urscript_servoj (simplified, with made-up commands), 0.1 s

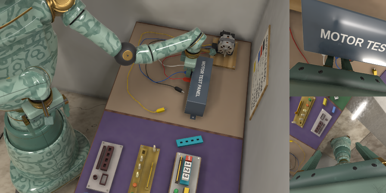R joints 115 16 -97 100 -104 103 -129, 411 -15 1119, 0 0 -100, 0 -100 0, 110. L joints 53 21 72 62 101 117 107, 370 650 854, 0 0 -100, 64 -77 0, 22. Torso joints 363. Base. Camera 1050 -156 2086, -45 37 -81, 61 79 2
right: servoj([2.0067, 0.2722, -1.6866, 1.7517, -1.8194, 1.8030, -2.2574])
right: rq_move(0)
left: servoj([0.9244, 0.3601, 1.2643, 1.0769, 1.7695, 2.0452, 1.8672])
left: rq_move(205)
set_torso([0.363])
set_base([0.000, 0.000, 0.0000])

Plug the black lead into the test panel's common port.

left: servoj([0.9365, 0.3197, 1.2421, 1.1737, 1.6975, 2.1435, 1.7331])
left: rq_move(204)
set_base([0.000, 0.000, -0.0003])
